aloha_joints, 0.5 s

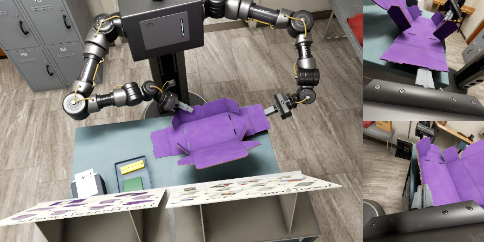R joints 72 33 -93 131 -23 -38 -131, 436 26 59, 36 79 -49, 85 -6 53, 3. L joints 83 60 -112 78 -25 62 -139, 527 335 15, -2 -91 -41, -100 2 0, 0. Torso joints 679. Base. Camera 1301 -112 1279, -55 6 -83, 23 97 -8
[1.457, 1.047, -1.953, 1.365, -0.443, 1.080, -2.420, 0.00, 1.252, 0.580, -1.621, 2.292, -0.403, -0.662, -2.281, 0.02, 0.679, 0.000, 0.000, 0.000]

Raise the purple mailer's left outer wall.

[1.445, 1.044, -1.930, 1.400, -0.434, 1.040, -2.396, 0.00, 1.253, 0.573, -1.625, 2.289, -0.409, -0.670, -2.277, 0.00, 0.679, 0.000, 0.000, 0.000]
